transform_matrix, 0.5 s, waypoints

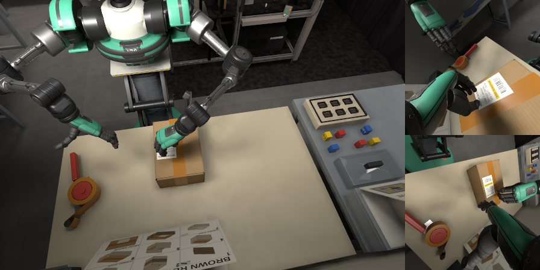R 515 -168 1045, 48 -35 -81, -22 84 -50, 96, tips 15 -36 106, 21 130 107, 4 131 108, -13 130 104, -31 125 84. L 505 95 964, 0 -1 -100, 1 100 -1, 20, tips 15 -29 124, 21 -64 125, 4 -64 125, -12 -64 122, -27 -67 109. Base. Camera 918 147 1711, -50 9 -86, 17 99 0
right matrix: -0.851 -0.225 0.476 0.515 -0.418 0.837 -0.353 -0.168 -0.319 -0.499 -0.806 1.045; gripper: 0.096; thumb: 0.015 -0.036 0.106; index: 0.021 0.130 0.107; middle: 0.004 0.131 0.108; ring: -0.013 0.130 0.104; little: -0.031 0.125 0.084
left matrix: -1.000 0.005 0.003 0.505 0.005 1.000 -0.014 0.095 -0.004 -0.014 -1.000 0.964; gripper: 0.020; thumb: 0.015 -0.029 0.124; index: 0.021 -0.064 0.125; middle: 0.004 -0.064 0.125; ring: -0.012 -0.064 0.122; little: -0.027 -0.067 0.109
base: 0.000 0.000 0.000

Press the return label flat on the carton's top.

right matrix: -0.851 -0.225 0.475 0.515 -0.419 0.836 -0.354 -0.167 -0.318 -0.500 -0.806 1.045; thumb: 0.015 -0.036 0.107; index: 0.021 0.129 0.107; ring: -0.013 0.130 0.105; little: -0.030 0.124 0.084
left matrix: -0.997 -0.072 -0.008 0.506 -0.072 0.995 -0.071 0.169 0.013 -0.071 -0.997 1.007; gripper: 0.035; thumb: 0.015 -0.023 0.124; index: 0.021 -0.071 0.125; middle: 0.004 -0.071 0.125; ring: -0.012 -0.071 0.122; little: -0.027 -0.074 0.109
